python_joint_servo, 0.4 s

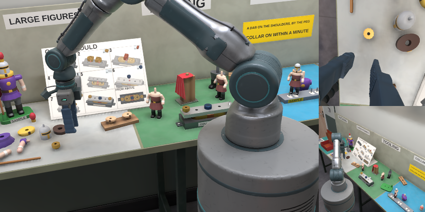R joints -42 48 87 0 45 155, 492 416 76, 0 0 -100, 92 -39 0, 41. Torso joints 193. Base. Camera -647 600 691, 81 -37 -45, -44 -90 -5
arm.servo_j([-0.733, 0.831, 1.525, -0.001, 0.785, 2.707])
arm.gripper.move(0.041)
torso.move(0.193)
base.move(0.000, 0.000, 0.000)

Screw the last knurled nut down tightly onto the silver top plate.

arm.servo_j([-0.794, 0.938, 1.313, -0.006, 0.881, 2.628])
